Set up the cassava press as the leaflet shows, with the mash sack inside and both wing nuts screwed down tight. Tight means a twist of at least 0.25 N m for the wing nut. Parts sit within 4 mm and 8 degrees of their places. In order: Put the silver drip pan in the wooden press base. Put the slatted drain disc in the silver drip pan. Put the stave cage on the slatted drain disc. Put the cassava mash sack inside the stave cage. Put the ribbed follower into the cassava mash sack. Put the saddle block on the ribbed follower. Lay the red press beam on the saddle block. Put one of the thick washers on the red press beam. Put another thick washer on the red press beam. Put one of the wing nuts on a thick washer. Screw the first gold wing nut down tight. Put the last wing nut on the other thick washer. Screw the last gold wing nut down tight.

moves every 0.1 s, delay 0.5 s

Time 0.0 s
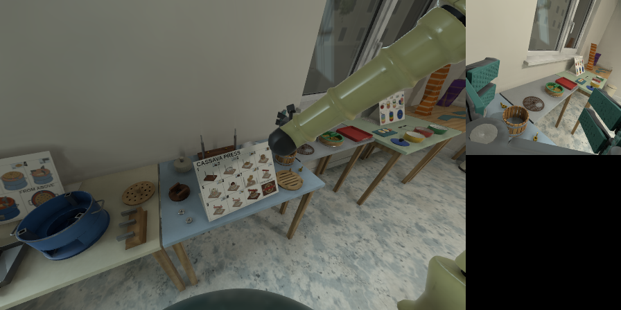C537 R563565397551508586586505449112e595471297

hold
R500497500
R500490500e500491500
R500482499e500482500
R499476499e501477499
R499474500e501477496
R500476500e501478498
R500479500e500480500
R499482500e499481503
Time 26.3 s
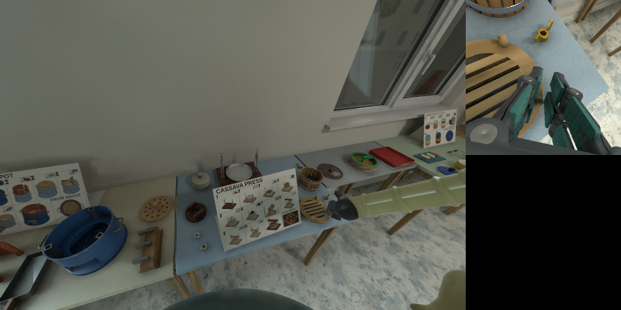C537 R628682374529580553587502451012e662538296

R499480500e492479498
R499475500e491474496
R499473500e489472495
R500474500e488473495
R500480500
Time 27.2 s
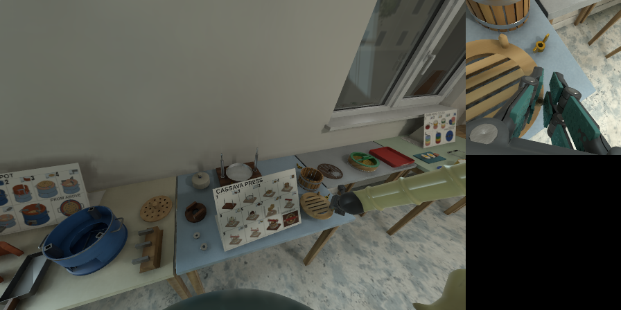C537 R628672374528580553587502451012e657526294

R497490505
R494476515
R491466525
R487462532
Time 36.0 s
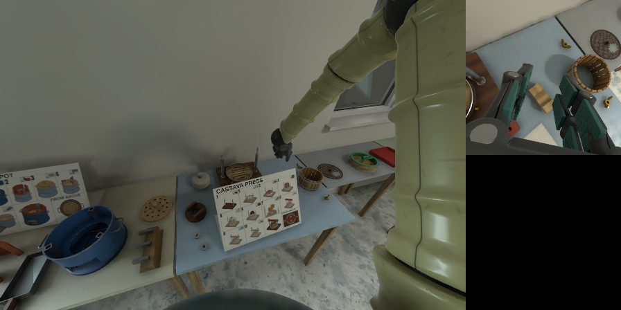C537 R568629423532579553585502447040e573486328

R545525489500502499500
R541525490501502499500
R538524492
R534521493e529520498
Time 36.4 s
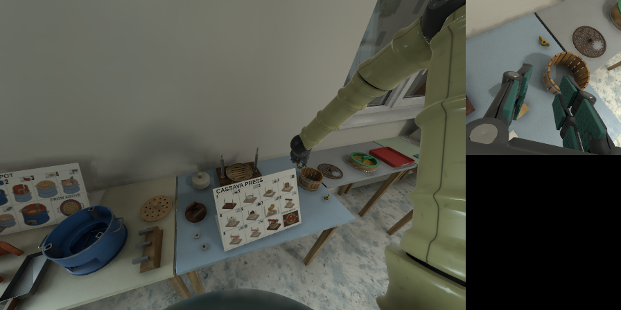C537 R590635419534578553583502445040e589489327

R527519493500501499500
R521516494
R517512495501501500500
R510506497
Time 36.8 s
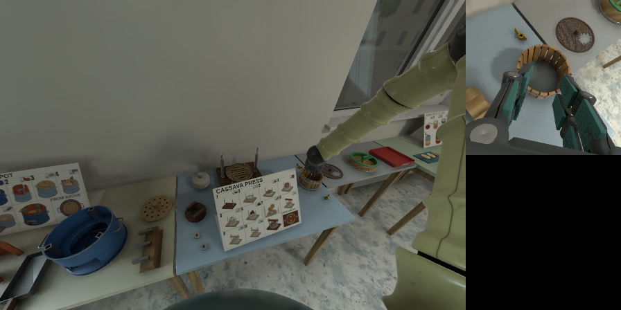C537 R610646415536578552581502442040e607498326

R503502499
hold
hold
hold
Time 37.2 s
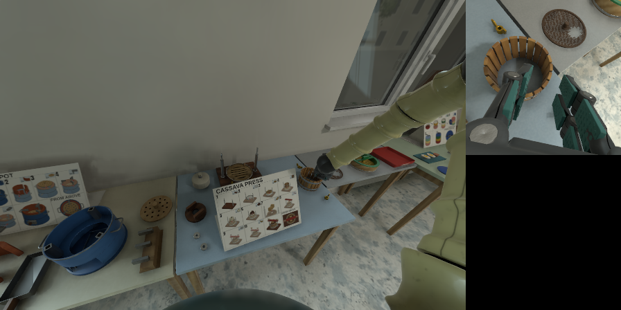C537 R623655412537577552581501441040e618506325

hold
R506510507
R511519515
R513524517
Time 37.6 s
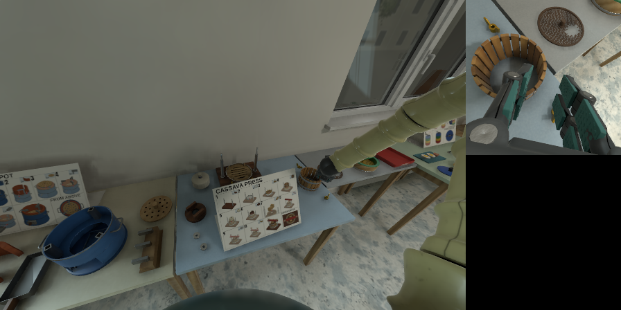C537 R626657412537577552580502441040e621509324

R513524517e502523515
R510519513
R507514510
R506511508
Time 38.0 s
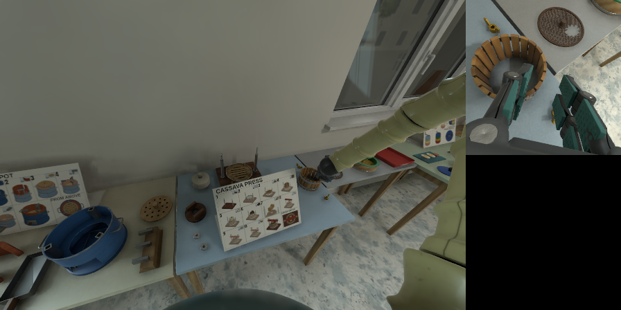C537 R627658413537577552580502440040e622510325

R505508506
R502504503
hold
hold
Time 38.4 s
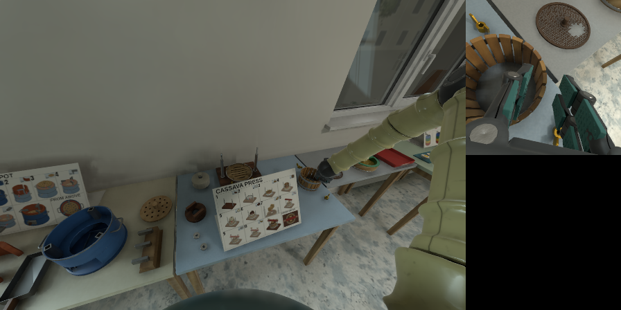C537 R632669420537577552580502440040e622520331

R499499499500500499500
hold
R500499500500500500460
hold
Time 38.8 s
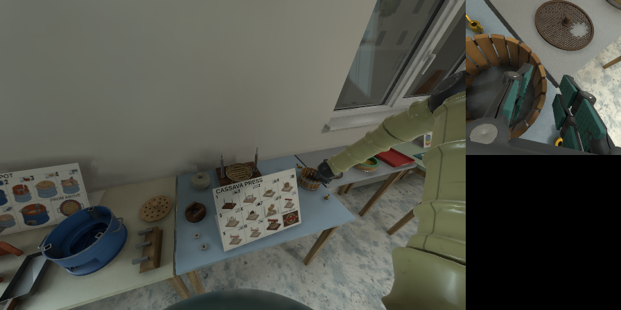C537 R635673423537577552580502440040e623524333

hold
hold
R499500500
hold
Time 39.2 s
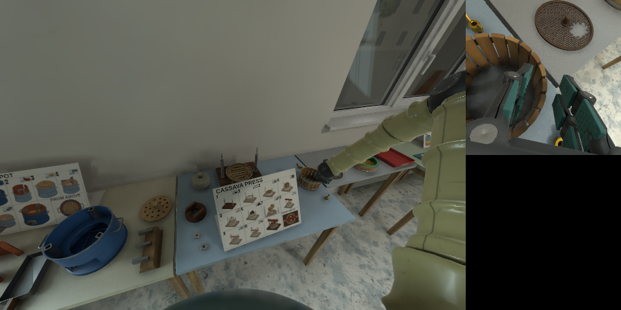C537 R635673423538577552580501440040e623524334

R499496500
R499489500
R500480500
R499474499e492479493
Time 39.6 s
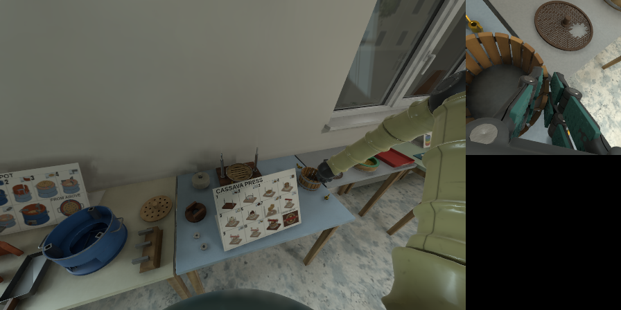C537 R635672423538577552580501440014e623524334

R499472499e489477493
R499473500e489479493
R500480500e491484495
hold
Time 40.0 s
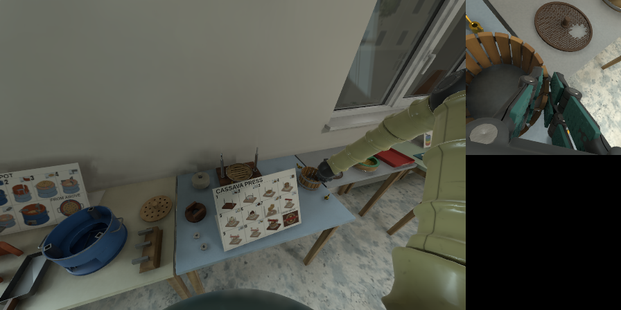C537 R635671423537577552580501440013e622522333

R499498500
hold
hold
hold
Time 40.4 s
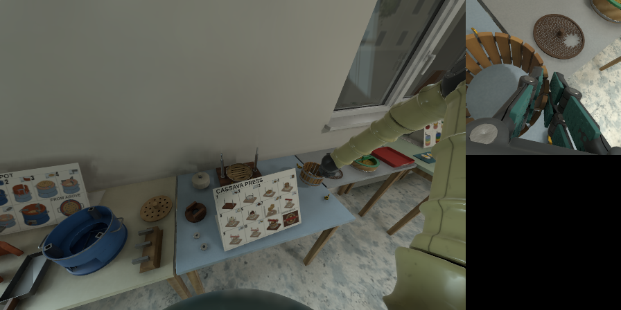C537 R635660423537577552581501441013e619513330

R499498499
R499498499
R499498499
hold
